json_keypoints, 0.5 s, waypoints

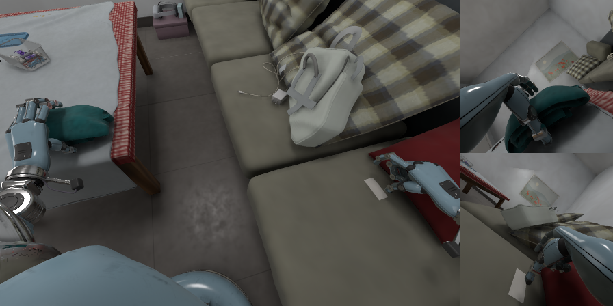R 710 -258 58, 23 25 -94, 64 69 34, 38, tips 16 46 128, 16 131 127, 7 69 82, -9 63 71, -20 61 63. L 333 619 143, 47 48 -74, -52 -53 -67, 108, tips 16 -23 126, 25 -156 127, 6 -155 127, -11 -156 122, -28 -155 103. Head 30 58. Camera 291 34 541, 45 26 -85, 50 -87 0
{"right": {"points": [682.4, -288.5, 171.1, 691.5, -278.4, 48.4, 728.1, -238.4, 67.9], "thumb": [16.2, 45.8, 127.7], "index": [16.4, 131.0, 127.4], "middle": [6.7, 68.9, 81.5], "ring": [-9.2, 62.9, 71.4], "little": [-20.4, 60.6, 62.6]}, "left": {"points": [276.6, 561.8, 232.7, 299.3, 585.3, 100.7, 366.1, 653.1, 186.2], "thumb": [16.1, -23.0, 126.4], "index": [24.5, -155.6, 127.5], "middle": [6.2, -155.5, 127.1], "ring": [-11.3, -155.9, 122.0], "little": [-27.8, -155.2, 103.3]}, "head": [0.523, 1.021]}

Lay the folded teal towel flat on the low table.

{"right": {"points": [682.4, -288.6, 171.1, 691.6, -278.3, 48.5, 727.8, -238.8, 67.8], "thumb": [16.7, 46.5, 127.8], "index": [15.6, 131.0, 127.3], "middle": [6.8, 69.3, 81.8], "ring": [-9.8, 63.3, 71.5], "little": [-19.8, 60.6, 62.4]}, "left": {"points": [243.6, 527.3, 241.4, 266.3, 550.7, 109.3, 333.1, 618.5, 194.9], "thumb": [16.1, -22.7, 126.2], "index": [24.6, -156.1, 127.1], "middle": [6.1, -155.7, 127.1], "ring": [-11.4, -156.4, 122.3]}}
